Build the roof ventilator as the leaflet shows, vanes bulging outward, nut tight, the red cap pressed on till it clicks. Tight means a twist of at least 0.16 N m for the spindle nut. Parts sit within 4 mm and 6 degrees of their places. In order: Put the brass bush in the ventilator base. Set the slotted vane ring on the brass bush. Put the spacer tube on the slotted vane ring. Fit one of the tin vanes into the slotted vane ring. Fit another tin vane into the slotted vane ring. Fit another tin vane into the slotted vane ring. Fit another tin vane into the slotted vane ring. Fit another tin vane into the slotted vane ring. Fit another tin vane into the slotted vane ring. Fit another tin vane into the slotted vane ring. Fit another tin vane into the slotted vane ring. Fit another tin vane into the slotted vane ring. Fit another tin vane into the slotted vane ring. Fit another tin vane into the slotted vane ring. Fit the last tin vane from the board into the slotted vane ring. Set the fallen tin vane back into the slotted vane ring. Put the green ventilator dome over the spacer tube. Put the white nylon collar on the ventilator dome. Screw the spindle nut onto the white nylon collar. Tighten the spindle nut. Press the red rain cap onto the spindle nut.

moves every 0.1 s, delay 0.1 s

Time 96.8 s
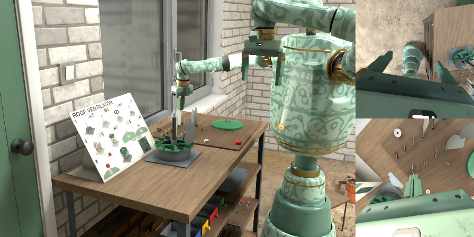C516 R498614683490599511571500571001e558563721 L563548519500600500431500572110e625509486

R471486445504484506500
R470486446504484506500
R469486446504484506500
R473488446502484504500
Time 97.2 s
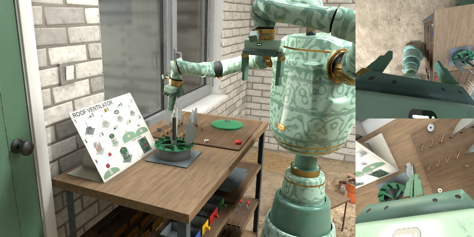C516 R487609663481597513555500583001e548566707 L563548519500600500431500572110e625509486

R480490448499485499500
R495494454494487488500
R509499463491490479500
R512508477492493482500
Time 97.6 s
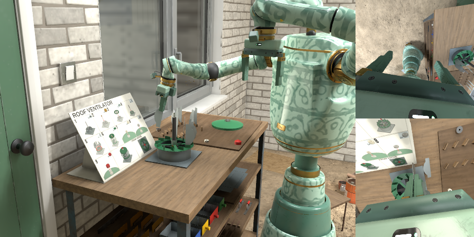C516 R479604642482598508536499593001e539565687 L563548519500600500431500572110e625509486

R509514489495497490500
R505512497498499496500
hold
hold
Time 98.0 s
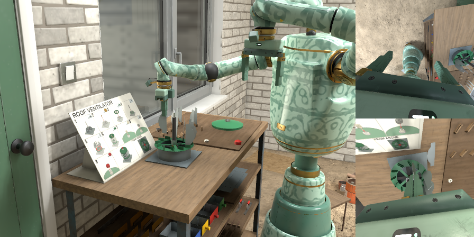C516 R483609635500600500530500595001e538565680 L563548519500600500431500572110e625509486

hold
R498496499500496500500
R495494497500490500500
R493493493500483500500
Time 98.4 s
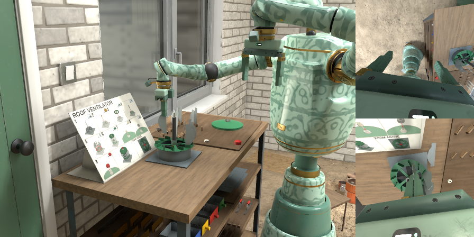C516 R482608634500600500524500597001e537565679 L563548519500600500431500572110e625509486

R491496490500479500500
R493502492500483500500
R496507496500490500500
R498505499500495501500
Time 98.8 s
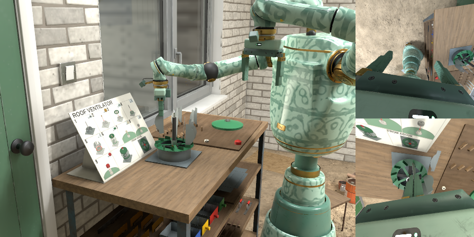C516 R479608631501600500501500600001e537564673 L563548519500600500431500572110e625509486

R500501500
hold
hold
R500500500
R500502500
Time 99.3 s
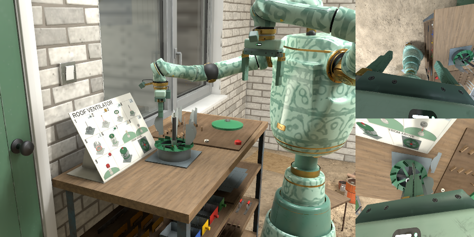C516 R479609631500600500499500600001e537565673 L563548519500600500431500572110e625509486

R500504501
R500505501
R500505501500501500500
R500504500
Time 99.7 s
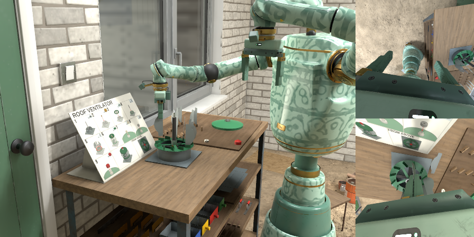C516 R478611631500600500499500600001e537566673 L563548519500600500431500572110e625509486

R500504500
R501504500
R501505500500499500500
R500505500500498500500
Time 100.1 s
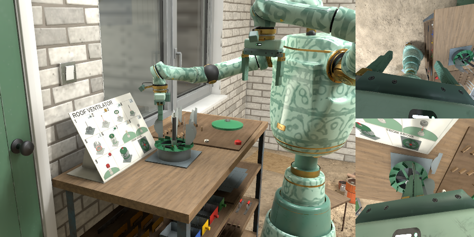C516 R478613631500600500500500600001e537566673 L563548519500600500431500572110e625509486

R500505499500498500500
R500504498500498500500
R500504498500497500500
R499503499
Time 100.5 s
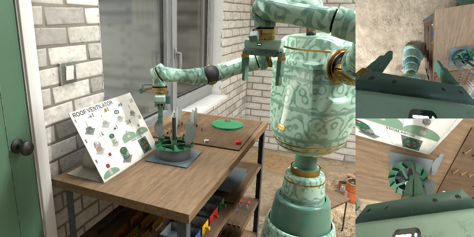C516 R478614631500600500497500600001e538567672 L563548519500600500431500572110e625509486

R500501500
hold
hold
hold
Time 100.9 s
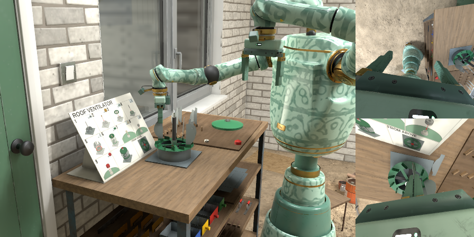C516 R478615631500600500495500600001e538567671 L563548519500600500431500572110e625509486

R504499506500510500500
R508499510500520500500
R512500513500525500500
R513500513500526500500
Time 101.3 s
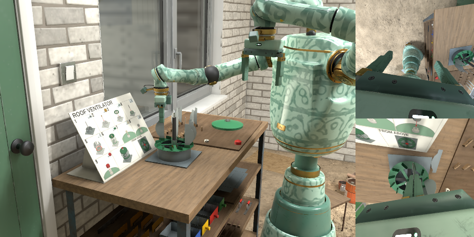C516 R480615633500600500513500599001e538568675 L563548519500600500431500572110e625509486

R512500510501524500500
R510499507501519500500
R507499505500513500500
R505500503500508500521
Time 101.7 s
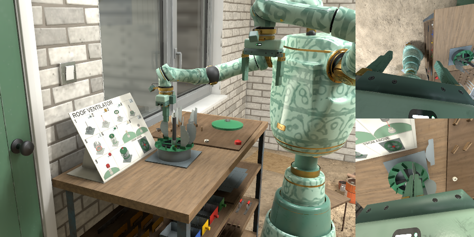C516 R485615637500600500545500589001e540569684 L563548519500600500431500572110e625509486

R503500502500504500500
hold
hold
R500498500
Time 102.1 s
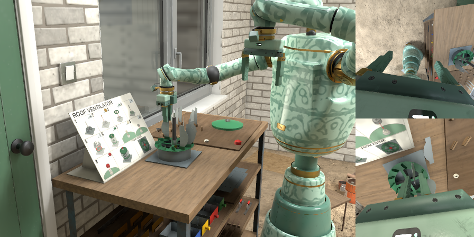C516 R486615638500600500548500588022e540569685 L563548519500600500431500572110e625509486

R500489500
R500480500
R501475503500501500500
R500477509500502500500
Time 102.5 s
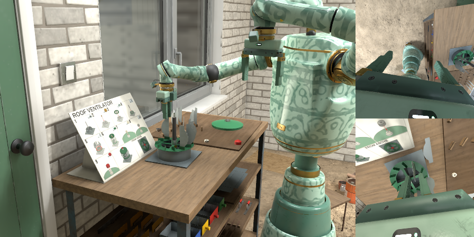C516 R485609638500600500548500588022e539566685 L563548519500600500431500572110e625509486

R499487523500505500500
R498499537500507500500
R496507551500510500500
R496509558500511500500
